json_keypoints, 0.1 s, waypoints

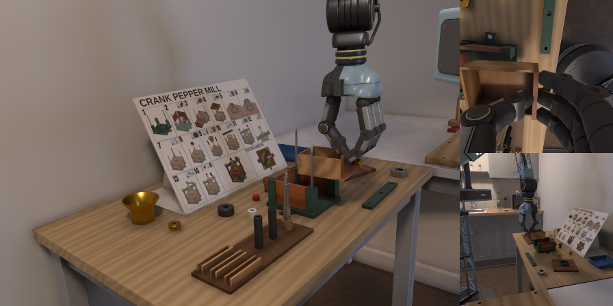R 509 223 970, -2 -2 -100, -64 -77 2, 2, tips 0 -15 175, 30 10 177, 0 10 177, -30 10 177. Base. Camera -302 478 1212, 96 0 -28, -2 -100 -6
{"arm": {"points": [510.7, 225.1, 1090.1, 515.5, 231.2, 969.8, 501.7, 214.7, 970.4], "thumb": [0.0, -15.0, 175.0], "index": [30.3, 9.7, 177.4], "middle": [0.0, 9.8, 177.4], "ring": [-30.3, 10.0, 177.5]}, "base": [0.0, 0.0, 0.000]}

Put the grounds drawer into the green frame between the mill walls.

{"arm": {"points": [507.1, 224.5, 1078.1, 511.3, 230.5, 957.9, 498.0, 215.6, 958.3], "thumb": [0.0, 2.1, 167.1], "index": [30.3, 1.5, 174.4], "middle": [0.0, 1.5, 174.4], "ring": [-30.3, 1.5, 174.5]}, "base": [0.2, 0.0, 0.000]}
